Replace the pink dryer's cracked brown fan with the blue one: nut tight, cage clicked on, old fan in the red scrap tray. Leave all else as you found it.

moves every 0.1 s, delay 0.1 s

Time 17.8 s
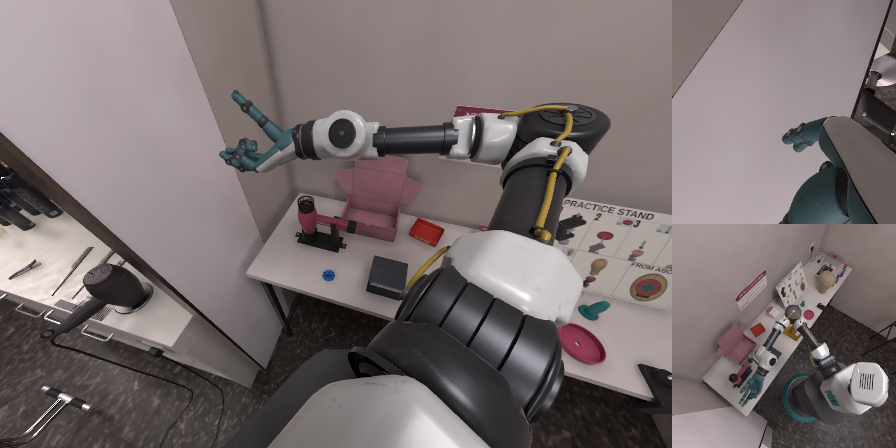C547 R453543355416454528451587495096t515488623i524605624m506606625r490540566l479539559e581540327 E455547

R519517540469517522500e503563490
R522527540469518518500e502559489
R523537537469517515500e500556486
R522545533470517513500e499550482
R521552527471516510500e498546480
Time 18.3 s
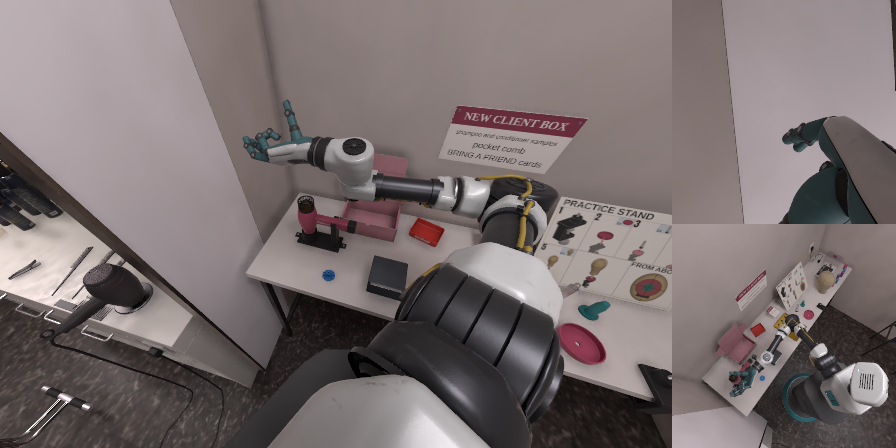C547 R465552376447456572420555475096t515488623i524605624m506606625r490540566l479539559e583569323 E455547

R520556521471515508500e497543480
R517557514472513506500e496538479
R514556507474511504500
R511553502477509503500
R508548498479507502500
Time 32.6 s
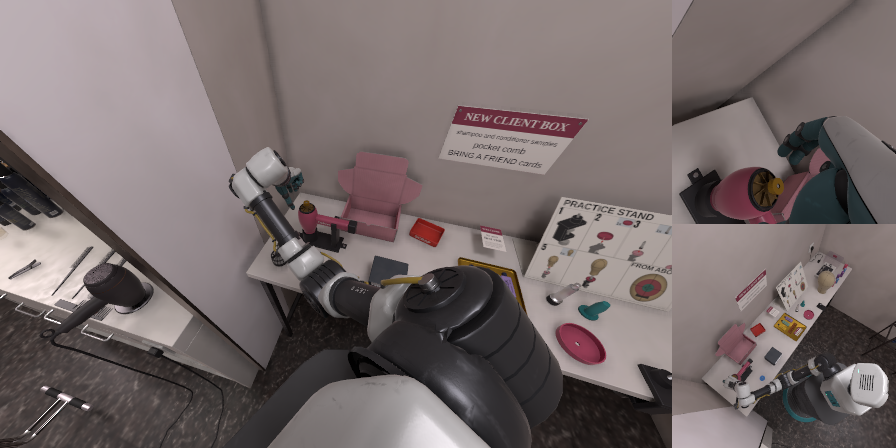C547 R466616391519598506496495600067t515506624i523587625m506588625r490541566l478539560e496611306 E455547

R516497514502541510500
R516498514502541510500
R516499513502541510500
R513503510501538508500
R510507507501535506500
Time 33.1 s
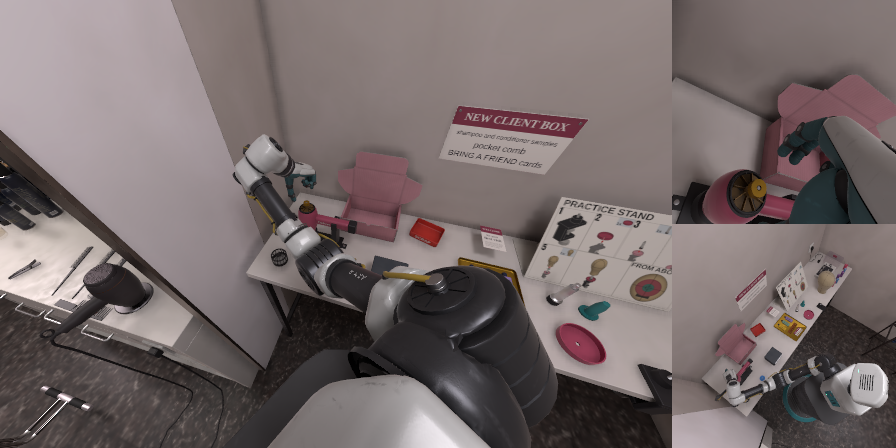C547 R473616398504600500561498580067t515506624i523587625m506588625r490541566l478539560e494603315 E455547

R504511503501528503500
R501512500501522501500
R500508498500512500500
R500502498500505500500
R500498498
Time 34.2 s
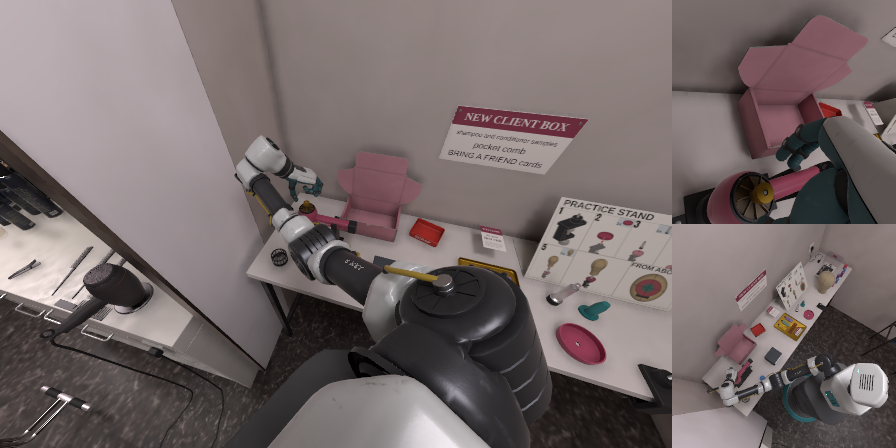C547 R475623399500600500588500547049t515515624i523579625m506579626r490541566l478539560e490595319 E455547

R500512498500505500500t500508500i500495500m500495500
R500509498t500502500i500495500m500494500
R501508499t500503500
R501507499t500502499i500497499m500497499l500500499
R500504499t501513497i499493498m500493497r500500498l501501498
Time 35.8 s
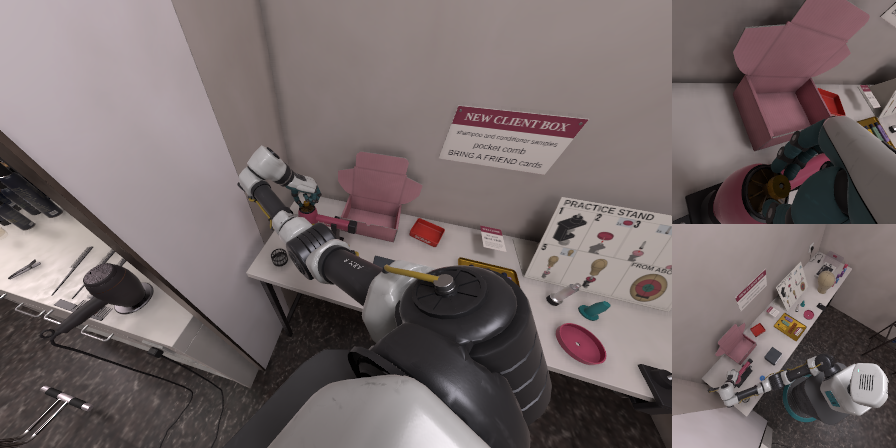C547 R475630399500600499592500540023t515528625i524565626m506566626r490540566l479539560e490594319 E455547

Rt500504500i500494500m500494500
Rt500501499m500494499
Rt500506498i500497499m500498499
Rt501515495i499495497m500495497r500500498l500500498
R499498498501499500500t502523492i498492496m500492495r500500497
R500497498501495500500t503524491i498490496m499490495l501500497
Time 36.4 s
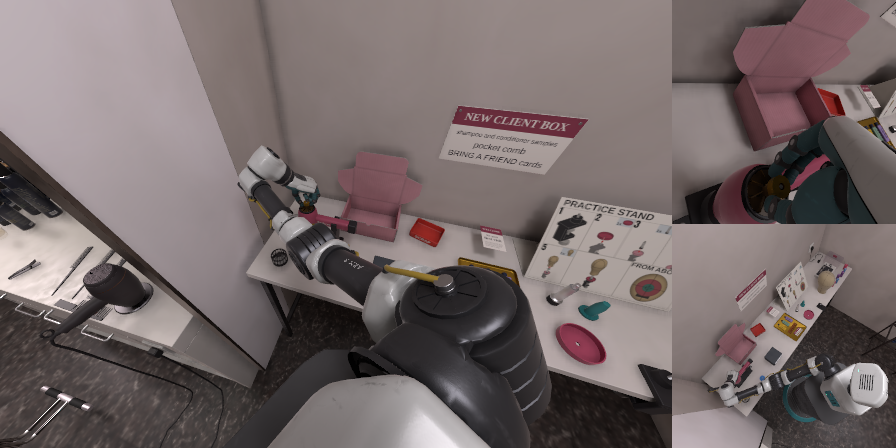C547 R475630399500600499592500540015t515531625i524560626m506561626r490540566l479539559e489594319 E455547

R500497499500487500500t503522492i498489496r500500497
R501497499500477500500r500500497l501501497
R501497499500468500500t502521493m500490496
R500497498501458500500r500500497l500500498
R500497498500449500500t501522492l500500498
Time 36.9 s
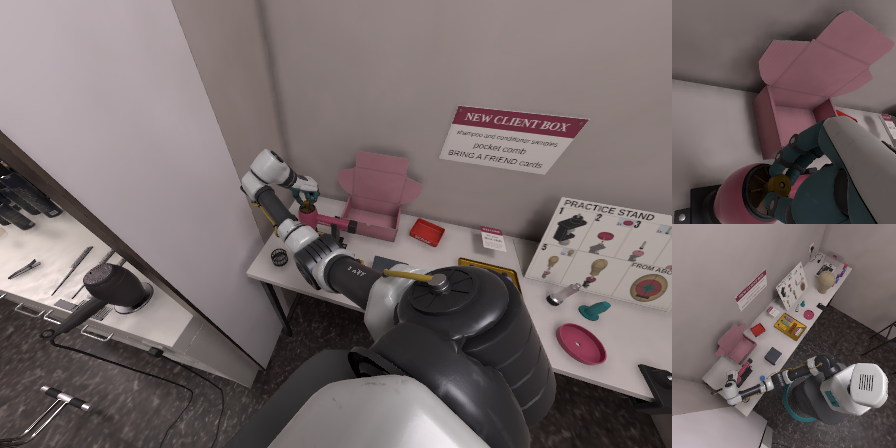C547 R475630399500600499578500563013t516533624i524561625m505561625r490540561l479540555e494602316 E455547

R500497498500443500500m500491496r500501497l500500498
R501497499500440500500
R500497499501438501500t500522492l500501498
R500497499501439501500r499501498
R500497499500439501500
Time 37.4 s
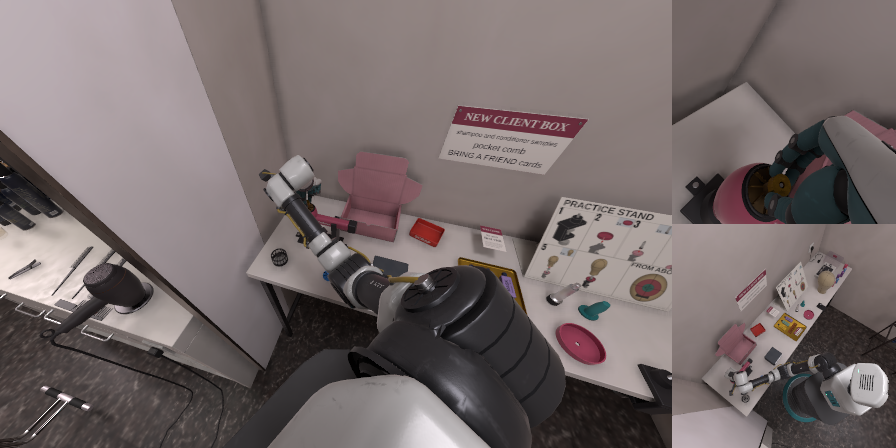C547 R475630399501600499507501600013t516533624i524561625m506561625r491541558l479540553e515614313 E455547

R499497499500439500500
R499497498500440500500
R499497499500442501500
R500497499499445501500
R500497499499446501500
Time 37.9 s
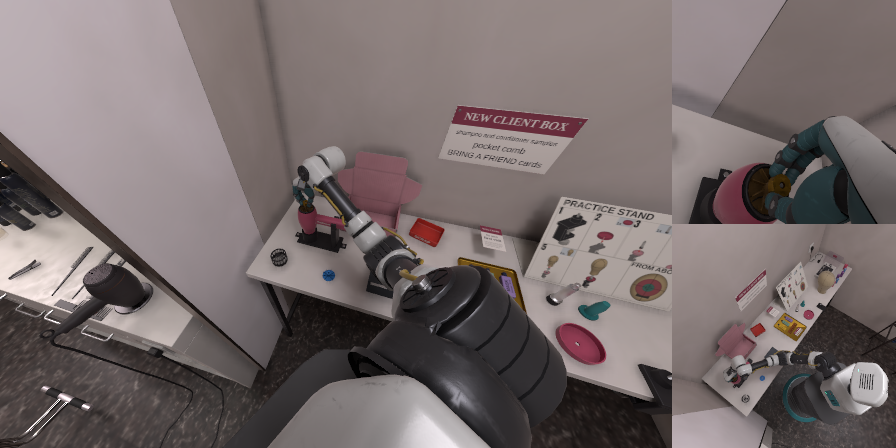C547 R474630399501600501414501551013t515533624i524561625m506561625r490542556l478541551e533606322 E455547

R499497499499448501500
R499497499499458501500
R499497498500468500500
R499497498500474500500
R500497498500476500500
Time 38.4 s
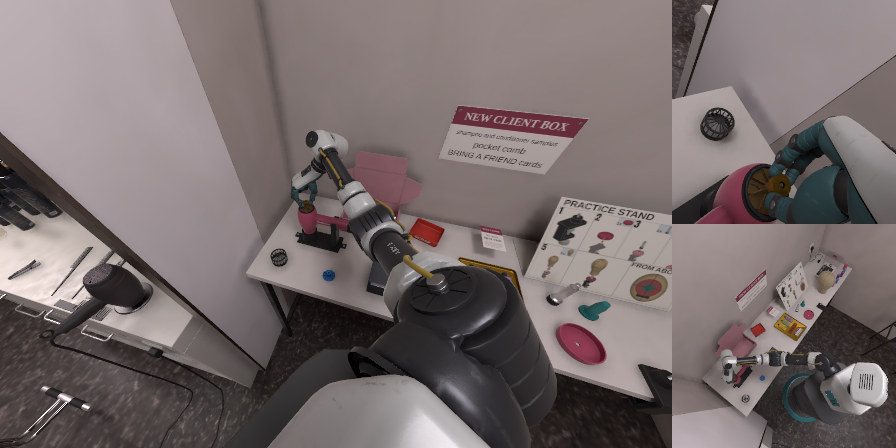C547 R474630399500600500403500478013t515533624i524561625m506561625r490542556l478541551e522592333 E455547

R499497498500477500500
R499497497500485500500
hold
hold
R501497497500500499500
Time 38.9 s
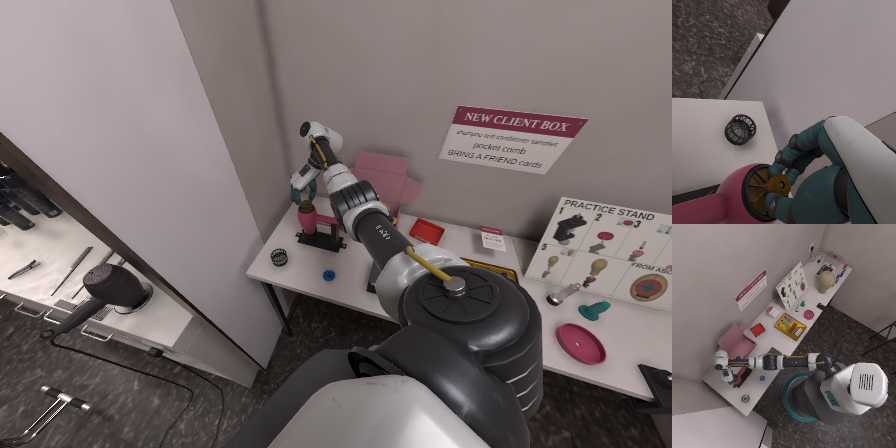C547 R474630399499600500413499450013t515533624i524561625m506561625r490542556l478541551e512579337 E455547

hold
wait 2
Rt500511497i499494498m500495498r500501500
Rt500501500i500499500m500499500r500500499
Rt500498500i500502500m500502500r500499500
R500497498500502500500t500496500i500504500m500505500r500499500
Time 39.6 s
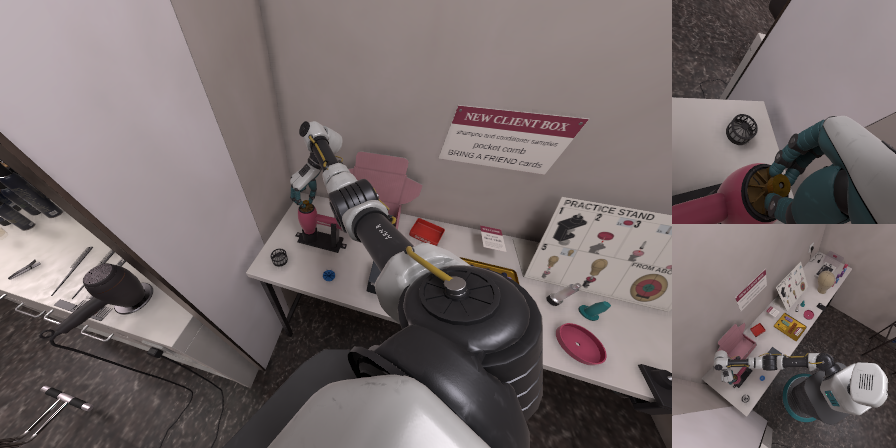C547 R474630399500600500413500450014t516532625i524561625m506561625r490542556l478541551e511579338 E455547

R500498498500509500500t499495500i500506500m500506500r500499502l500499502
R501499497500518500500t499495499i500505500r500499503l501498503
R502499497500523500500t499498500r500499507l500499505
R501498497500524500500i500501500
R500498498500526500500l500500502
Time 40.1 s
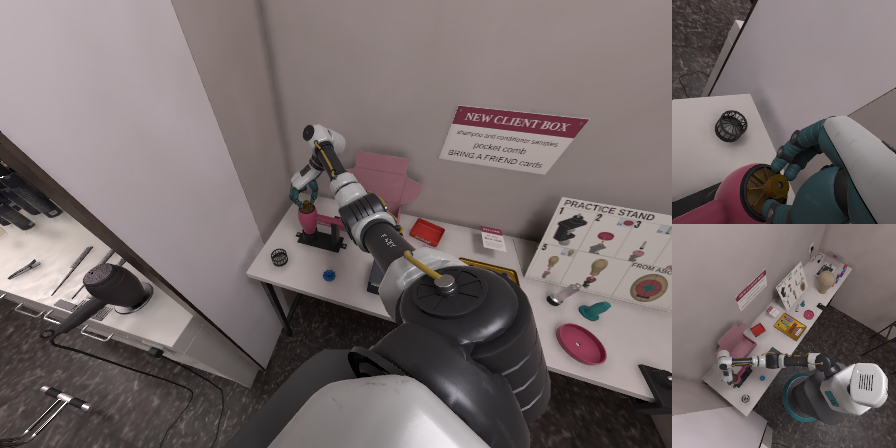C547 R474630399500600500405500468027t515526624i524568625m506567626r490540560l479539554e519588335 E455547

R499499497500535500500m501500500r500500502l501500502
R500498498500545500500r500500502
R500498497500552501500r500500502
R500498498500554501500r500500502l500500502
R499498498500556500500
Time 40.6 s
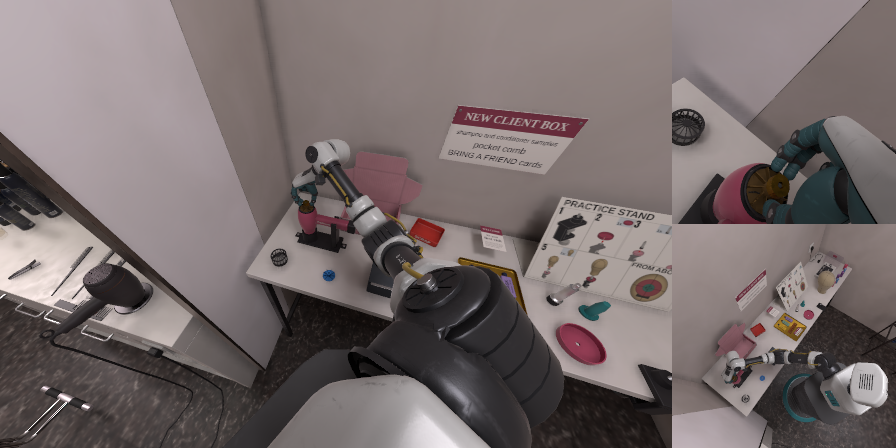C547 R474630399501600500405501530027t515526625i524568625m507568626r490540565l479539558e532602326 E455547

R498498499500558500500
R498498499500561500500
R499499498500561500500
R500499499500561499500
R500499498500562499500
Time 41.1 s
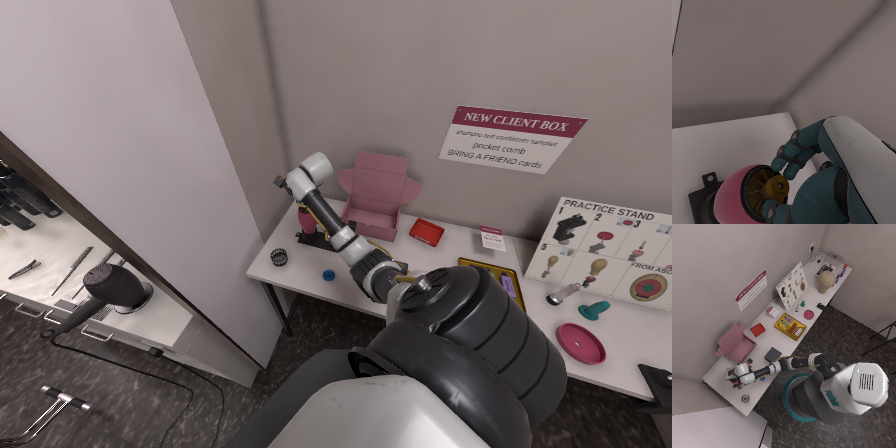C547 R474630399499600500470500595027t515526625i524568625m507568626r490540566l478539559e522613314 E455547

R499498499499562499500
R499498498499561499500
R499498498499559499500
R500498498499556499500
R500498498500548499500
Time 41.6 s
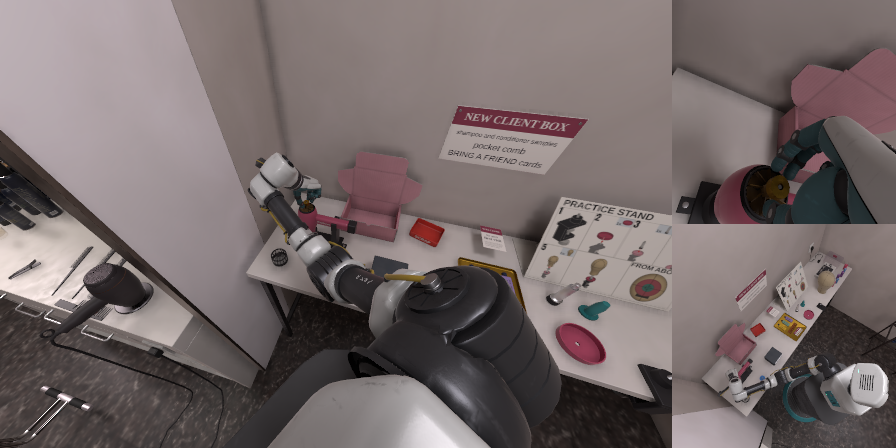C547 R475630400499600500565501576027t515526625i524568625m507568626r490540566l478539559e498606314 E455547

R500497497500530499500
R500497497500513499500
hold
hold
Rt500503500i500499500m500498500
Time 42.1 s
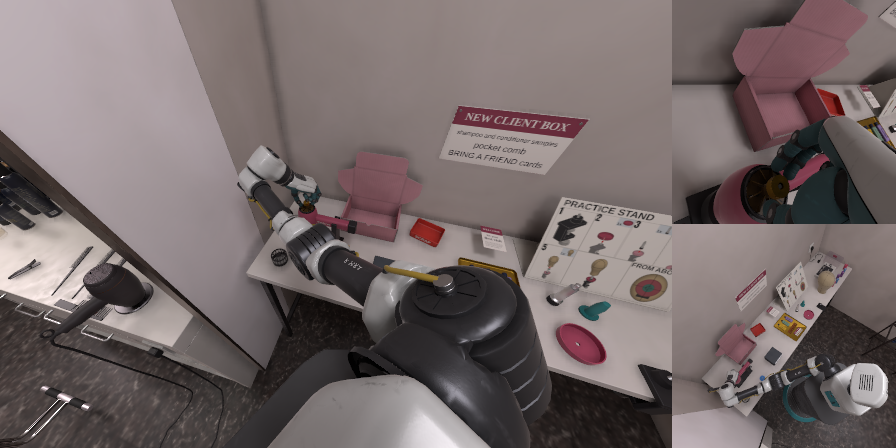C547 R475630399500600500592500540027t515526625i524568625m507568626r490540566l478539559e490595319 E455547

Rt500506500i500495500m500494500
R499499499t500506500
Rt500506500i500495500m500494500
Rt500500499i500494500m500494500
R501498499500499500500m500499499
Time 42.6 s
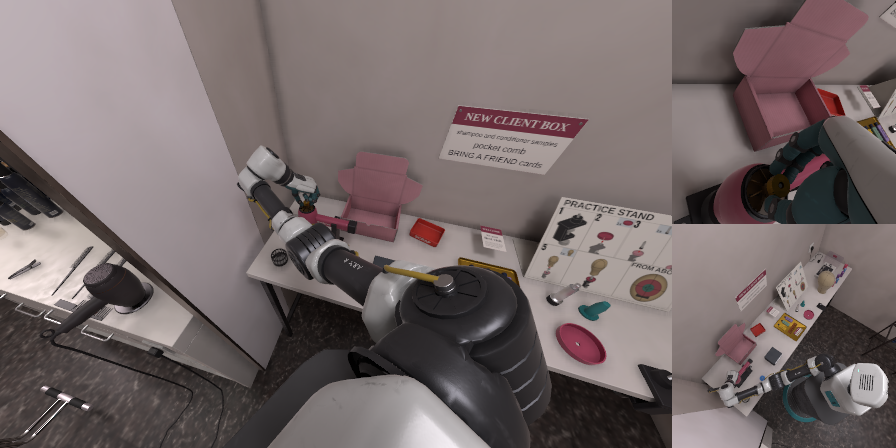C547 R474630399500600500592500540018t515530625i524563625m507563626r490540566l479539559e489594319 E455547

Rt501503499i499498500m500498499
Rt501511498i499498499m499496498r500500499
R499498498500497500500t502517496i499496498m499494498r500500497l500500497
R499498498500481500500t501515496l501500497
R500498498500464500500m500493497r500500497
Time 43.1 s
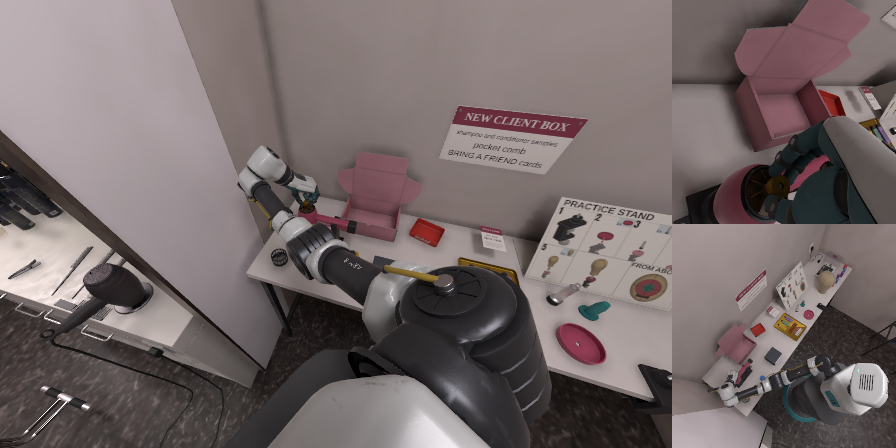C547 R474630399500600500591500542015t515531625i524561626m506561626r490540565l478539559e490595319 E455547

R501498498500450501500t501512497i499494498r500500497l501501498
R501498498500443501500t501513496l501501498
R501498499501440500500r500500497l500500498
R500498499501440500500t500514496r500500497l500500498
R500498499501439500500t500516495i498493498m500492497l500500498
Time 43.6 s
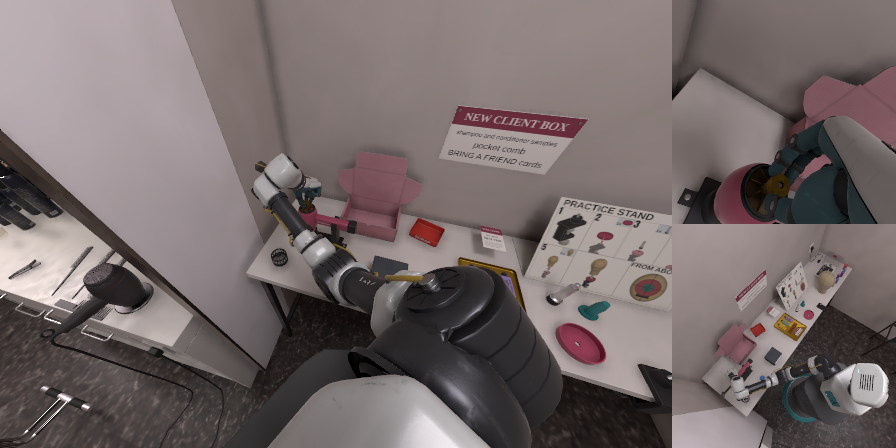C547 R474630399500600499535501594014t516532625i524561625m506561625r490540561l479540555e505611312 E455547

R500498499500439500500t500517495i498492498r500501497l500501498
R500498499500439500500l500501498
R499498499500439501500m499492497
R499498498500441501500i499492497r500501499l500501499
R500498499499442501500
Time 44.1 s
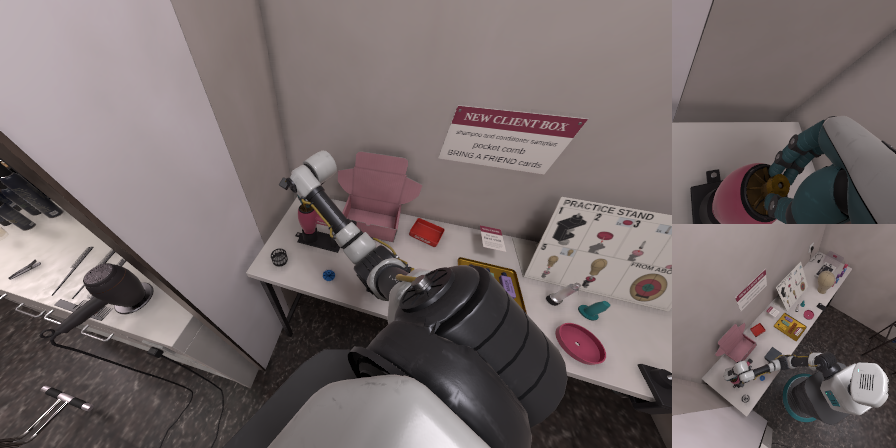C547 R474630399501600500439500579014t515532625i524561626m507561626r490541557l478541552e529611318 E455547

R500498499499445501500
R500498499499446501500r499501499
R500498499500449500500
R499498499500458500500
R499498498500468500500
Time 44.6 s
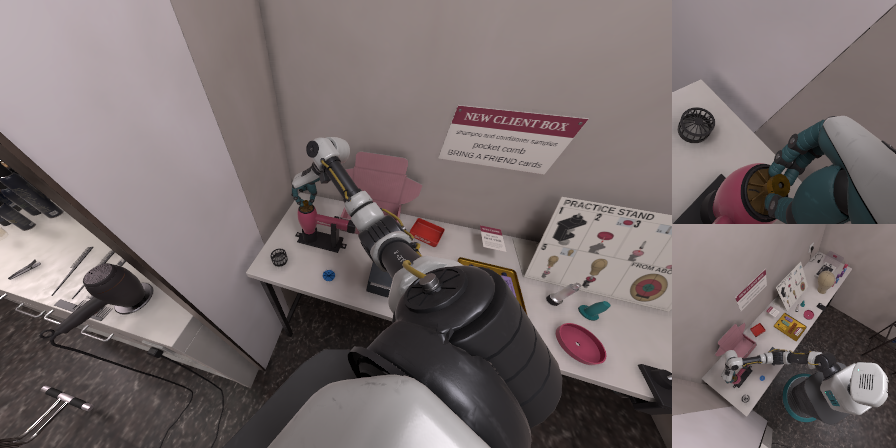C547 R474630399500600500400500508013t515532625i524561625m506561626r490542556l478542551e527597330 E455547

R500498498500474500500t499515495i498493498m500493497r500501500
R500498498500476500500t499517494
R500498498500478500500t498513496i499495498m500494498r500501499
R500498498500485500500i499494498
Rt498514495i499493497m500493497
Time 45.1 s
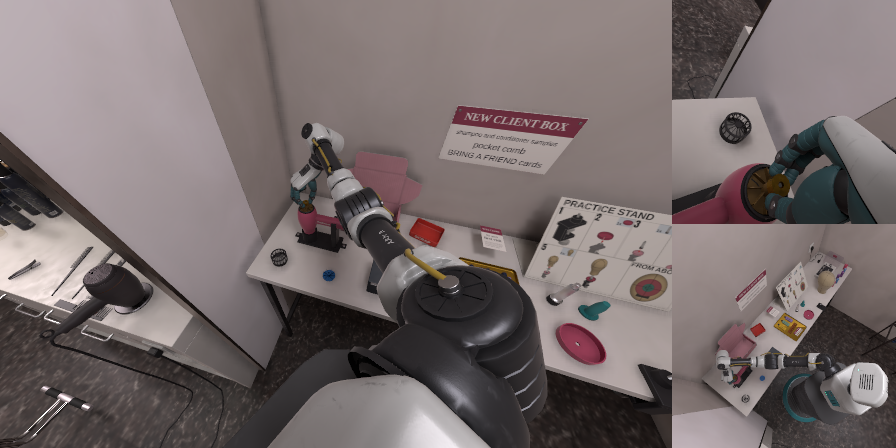C547 R474630400500600499411500455014t515532625i524561626m506561626r490543556l478542551e513581337 E455547

Rt499516495i498492498m500492497
Rt499517495
hold
Rt500508498i499496499m500496499
Rt500499500i500500499m500499500
R500498498501505500500t500498500i500502500m500502500
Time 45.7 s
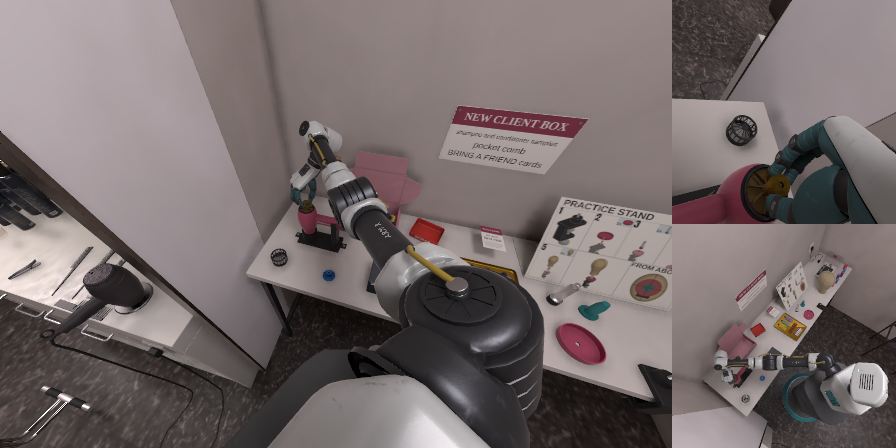C547 R474630400500600499413500450014t514532625i524561626m507561626r490543556l478542551e510577338 E455547

R500498498501513500500t500496500i500504500m500504500
R501498497500520500500t500495499i500506500m500507499r500499502l500499501
R501498497500524500500i500506499r500498506l500500503
R501498497500524500500t500498500i500503500r500499504l500499504
R500498498500529500500m500501500r500498504
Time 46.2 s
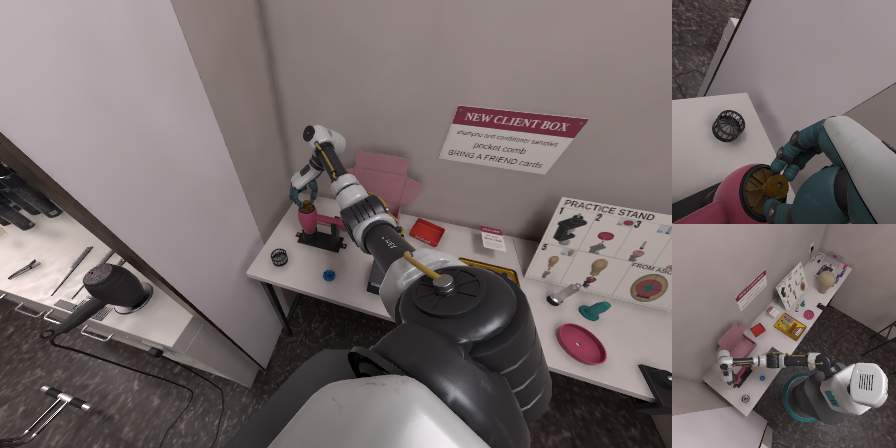C547 R474630399500600500404500471026t515526624i524567625m507567625r490542558l478541552e519589334 E455547

R500498498500539500500i500499500r500499505l501498505
R500498498500548500500i500499500m500499500l501498503
R500498497500553501500r500501503l501499503
R499498498500555501500r500500502l500500502
R499498498500557501500
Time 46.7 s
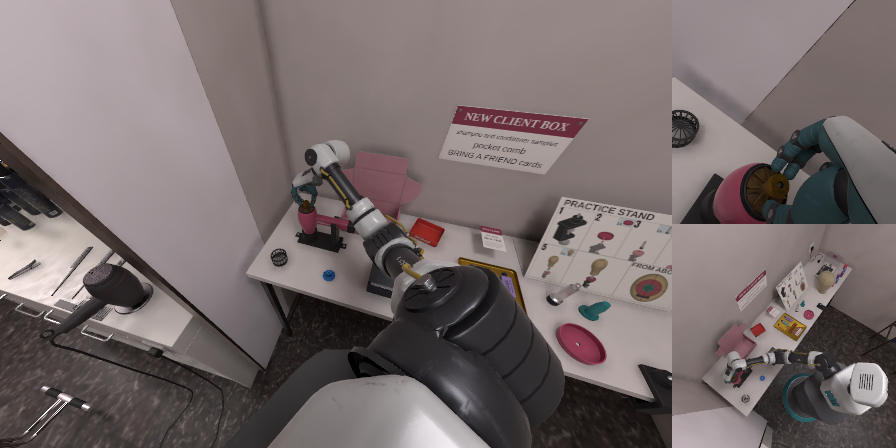C547 R474630399501600500407501536027t515526625i524567625m507567625r490540565l479539558e533603325 E455547

R498498498500559500500r500500501
R499499499500561500500
R499499499500562499500l501500500
R500499499500562499500
R499499498499561499500
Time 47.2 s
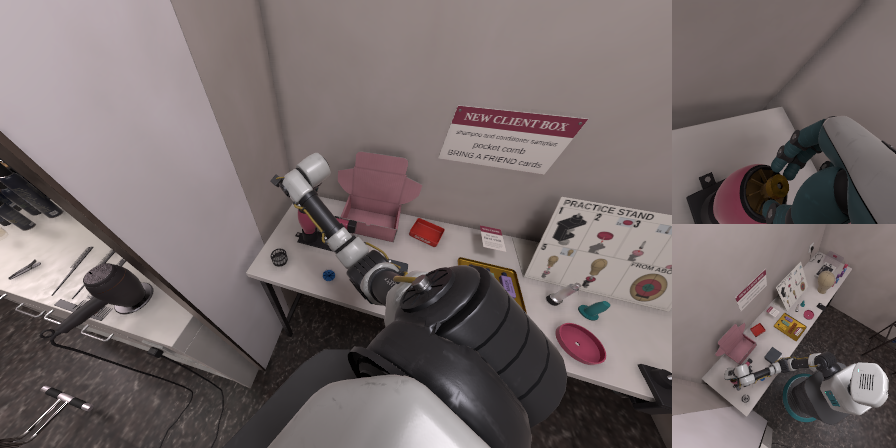C547 R474630400499600500478500598027t515526625i524567625m507567625r490540566l478539559e520614314 E455547

R499499498499561499500
R499498498499561499500
R500498498500558499500
R500498498500554499500
R500497498499541499500
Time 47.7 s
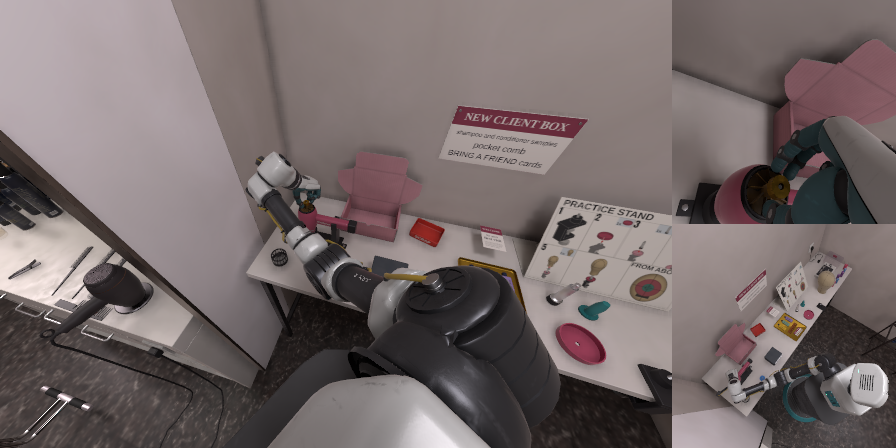C547 R474630400499600500570501571027t515526625i524567625m507567625r490540566l479539559e496604315 E455547

R500496498499523499500
hold
R501498498500501500500
R500498498
hold
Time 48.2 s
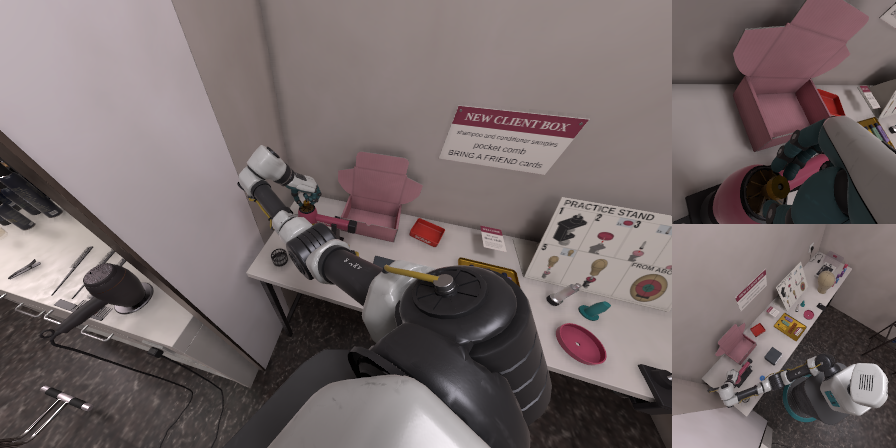C547 R475630399500600500592500540027t515526625i524567625m507567625r490540566l479539559e490594319 E455547

hold
hold
Rt500506500i500495500m500495500
hold
Rt500506500i500495500m500495500
Rt500501500i500495500m500495500
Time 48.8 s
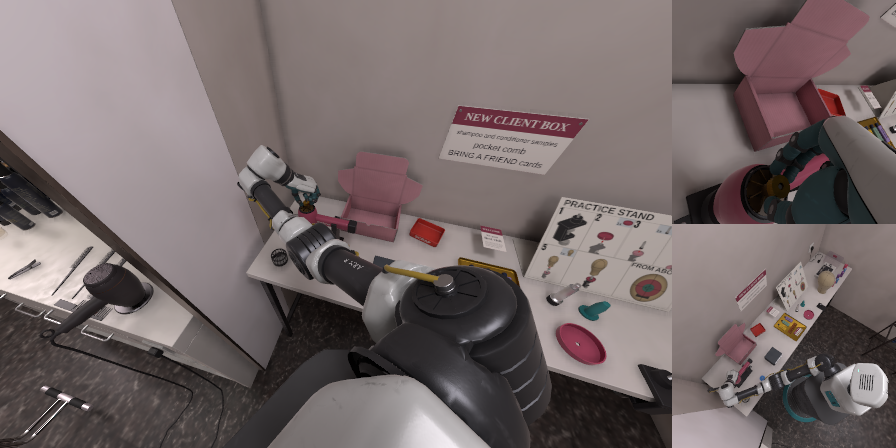C547 R474630399500600500592500540019t515530625i524563625m507563625r490540566l479539559e490594319 E455547

Ri500495500m500495500
Ri500496500m499500500
Rt501510498i499498499m499498499
R499499498500496500500t502516495i499496498m499496497r500500497l500500498
R499499498500481500500
R500498498500463500500t501513496i499495498m500494497r500500497l501500497
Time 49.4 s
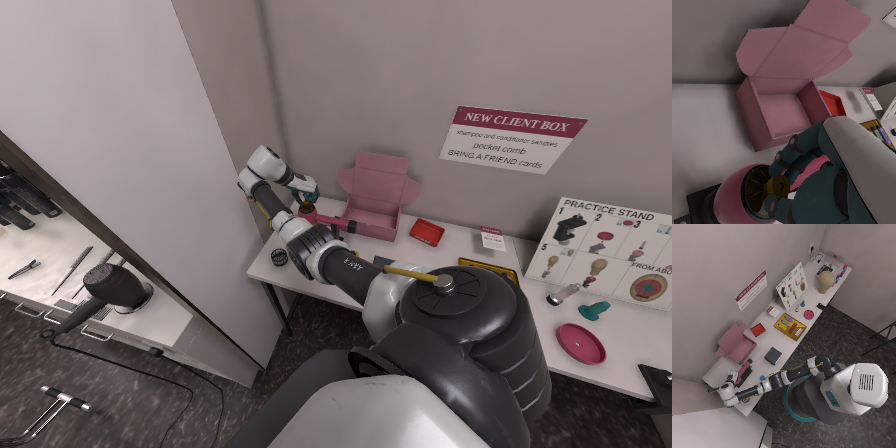C547 R474630399500600500590500544014t515532624i524561626m506561625r490540565l479539558e490595319 E455547

R502498499501450500500t500511497i498494498r500500497
R501498499501443500500i498493498r500500497l501501498
R501498499501440500500r500500497l500500498
R500498499500439500500t500514496r500500497l500500498
R500498499500439500500t500516495i499492497m500494497l500500498
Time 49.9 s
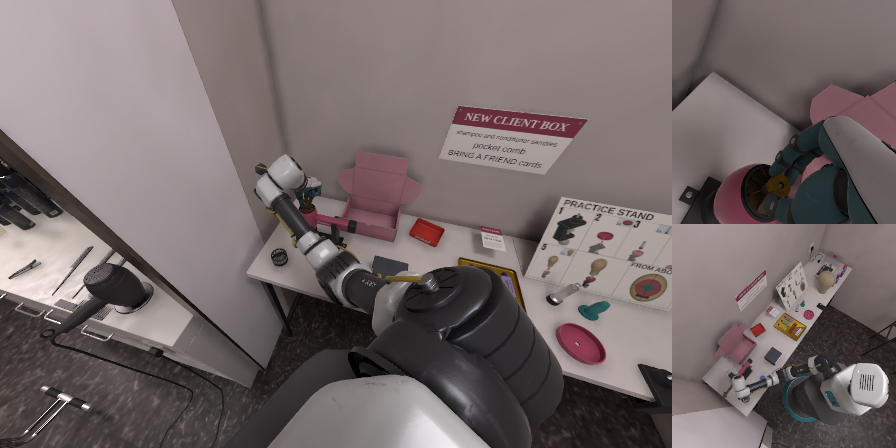C547 R475630400500600500525500597014t516532624i523561625m506561625r490540560l479540555e505611312 E455547

R500498499500439500500m500493498r500501497l500501498
R500498499500438501500l500501498
R500498498500439501500l500501498
R500498498500440501500
R500498499499443501500t499516495r499501499l500501499
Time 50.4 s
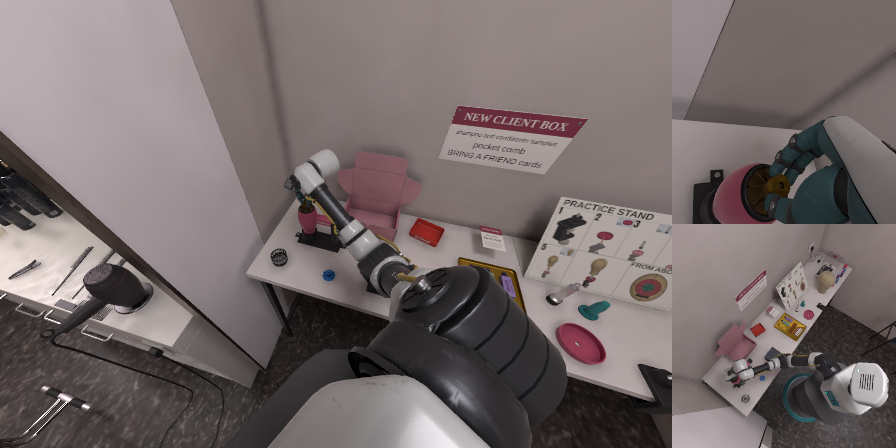C547 R474630399501600500431500572014t516532624i524561625m506561625r490541557l478541552e529611318 E455547

R500498499499445501500
R500498499499446501500
R500498499500449501500m500493497r500502499
R500498499500458501500
R499498498500469500500
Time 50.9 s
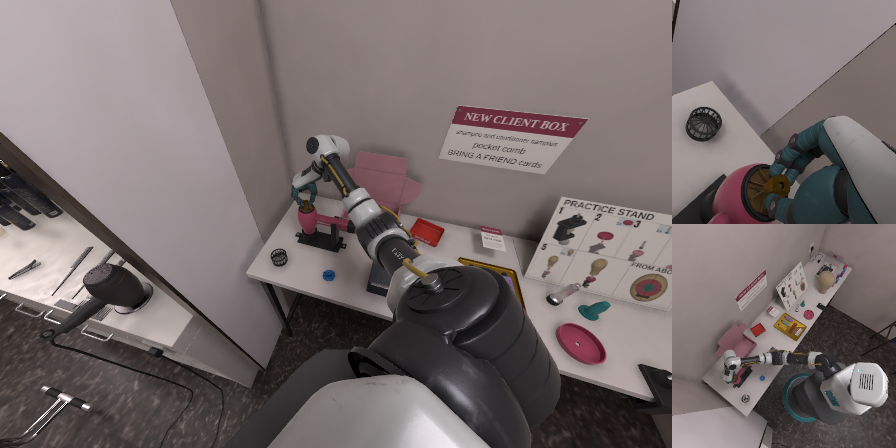C547 R474630399500600500400500492014t515532624i524560625m506561625r490542556l478542551e527597330 E455547

R500498498500474500500
R500498499500476500500
R500498498500478500500
R500498498500485500500
hold
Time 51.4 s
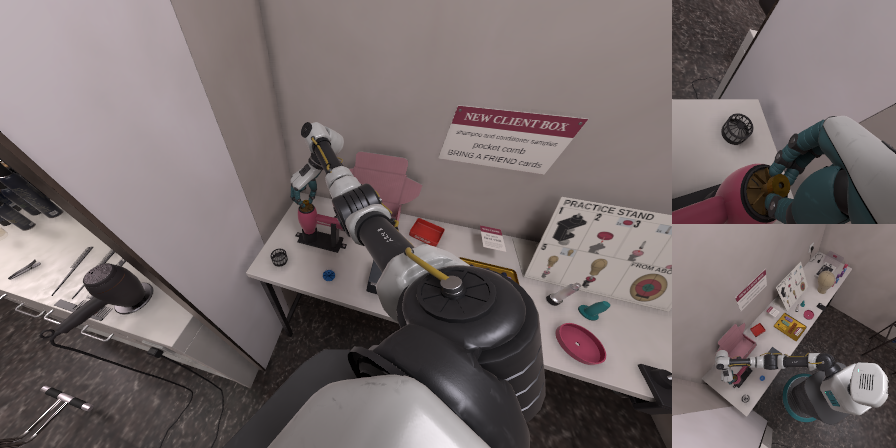C547 R474630399500600500412499452014t515532624i524560625m506561625r490543556l478542551e513582337 E455547

R500498498
hold
hold
Rt499508498i499496499m500497499
R500497498501502499500t500499500i500499500m500499500
R500497498501509499500t500498500i500502500m500502500
